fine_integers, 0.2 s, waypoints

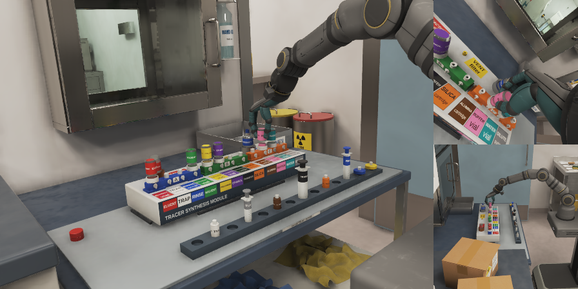R 653 -137 912, 0 0 -100, 100 -1 0, 16, tips 12 24 104, 20 52 105, 5 54 105. Base. Camera -69 567 1145, 77 -59 -25, -62 -78 -7
65267,-13699,91167,22282,22084,-32,1585,1159,2446,10389,1974,5166,10535,477,5416,10504,0,0,0

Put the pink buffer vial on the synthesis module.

65267,-13699,88967,22225,22279,-6,69,1467,4809,9499,1811,3851,10029,470,4204,9979,-33,82,1
